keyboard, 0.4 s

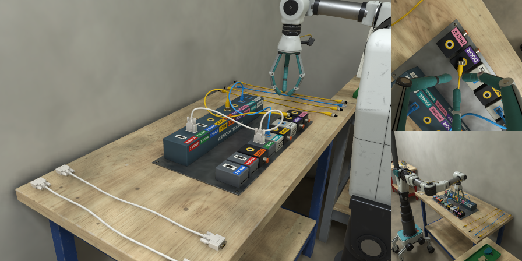R 316 388 1199, 1 100 7, -20 7 -98, 24, tips 0 -19 200, 16 9 199, -16 9 199. Base. Camera 532, 0 41 91, 100 0 0

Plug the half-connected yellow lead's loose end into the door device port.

> a6 f5 s3 i5 e29 l4
